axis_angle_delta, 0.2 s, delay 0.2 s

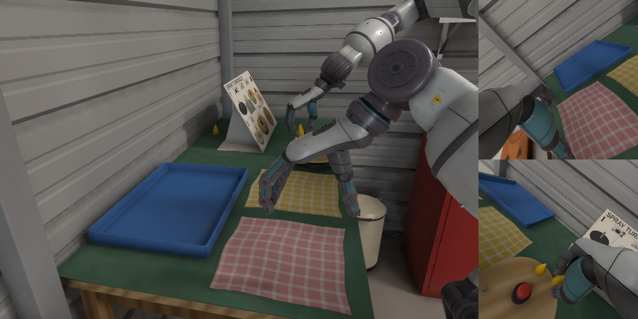R 523 -500 920, 0 -1 -100, 100 -3 0, 19, tips 20 37 153, 30 76 155, 5 76 155. L 609 158 997, 0 1 -100, -98 21 0, 119, tips 22 14 152, 30 -130 154, 6 -130 154. Base. Camera 716 654 1290, 3 -92 -38, -100 -2 -3

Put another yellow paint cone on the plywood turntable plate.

right position: -7.9 -1.4 -1.2; rotation: 0.21 0.12 0.97 2.1; gripper: 0.4; thumb: 0.1 1.3 -0.3; index: 0.0 -0.9 -0.2; middle: 0.0 -0.5 -0.2
left position: 0.0 0.0 0.0; rotation: 0.99 0.04 0.11 0.1
base: 0.0 0.0 0.0
